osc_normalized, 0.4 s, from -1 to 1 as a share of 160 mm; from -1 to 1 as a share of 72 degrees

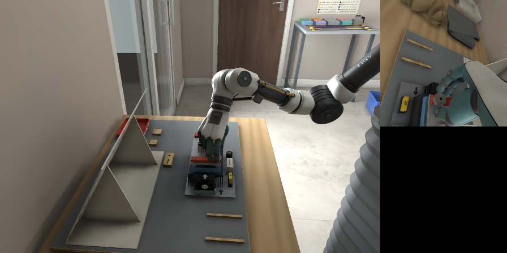R 506 -253 953, -1 0 -100, 60 80 0, 21, tips 15 28 125, 23 65 125, 6 64 125, -9 41 58, -22 41 52. Base. Camera 703 396 1466, -15 -84 -52, -98 19 -2

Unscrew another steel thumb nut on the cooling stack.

[-0.005, 0.001, 0.003, -0.005, 0.000, -0.558, 0.51, -0.001, -0.006, 0.000, 0.000, 0.000, 0.000, 0.000, 0.006, -0.001, 0.001, -0.003, 0.012, -0.002, -0.013, 0.018, 0.000, 0.000, 0.000]
